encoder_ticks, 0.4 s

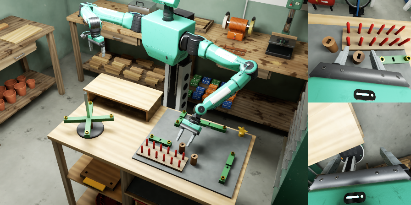R joints 108 62 -91 122 -74 98 -118, 461 -279 317, 0 0 -100, 0 -100 0, 110. L joints 93 87 -120 108 -150 25 66, 585 543 96, 77 3 -64, 5 -100 1, 60. Torso joints 704. Base. Camera 1618 1147 1319, -61 -49 -62, -64 77 2
3281,2749,1012,3438,1201,3163,701,110,3108,3035,677,3277,341,2337,2799,60,704,0,0,2048

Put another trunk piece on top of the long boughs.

3281,2749,1012,3438,1201,3163,700,110,3107,3031,678,3276,339,2340,2804,60,704,0,0,2048
